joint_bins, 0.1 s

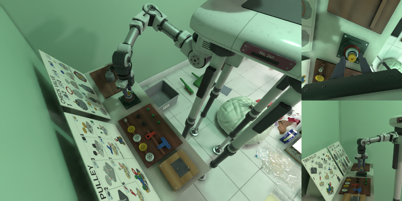R joints 2 108 -88 120 -73 83 96, 446 359 79, -1 -1 -100, 36 -93 0, 36. Torso joints 564. Base. Camera -26 678 744, 41 -44 -80, -74 -68 -1

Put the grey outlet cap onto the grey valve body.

133 125 133 124 129 133 96 97 128 128 128 128
